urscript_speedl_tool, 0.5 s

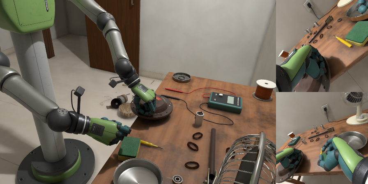R -42 497 618, 53 51 68, 80 -3 -60, 5, tips 18 33 107, 18 61 108, 6 44 74, -10 40 66, -22 39 59. L 41 553 767, 8 100 -4, -85 9 52, 0, tips 18 -34 106, 19 -54 108, 6 -44 73, -10 -40 65, -21 -39 59. Camera 1318, 1 50 87, 100 -1 0

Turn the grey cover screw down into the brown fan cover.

speedl(in_tool([0.000, 0.000, 0.000, 0.00, 0.00, 0.00]), a=5) # right
rq_move(242) # right
set_thumb([0.000, 0.000, 0.000]) # right
set_index([0.000, 0.000, 0.000]) # right
set_middle([0.000, 0.000, 0.000]) # right
set_ring([0.000, 0.000, 0.000]) # right
set_little([0.000, 0.000, 0.000]) # right
speedl(in_tool([0.001, 0.000, 0.001, 0.00, 0.03, 0.47]), a=5) # left
rq_move(252) # left
set_thumb([0.001, 0.007, 0.001]) # left
set_index([-0.001, -0.009, 0.002]) # left
set_middle([0.000, 0.000, 0.004]) # left
set_ring([0.000, 0.000, 0.003]) # left
set_little([-0.001, 0.002, 0.000]) # left
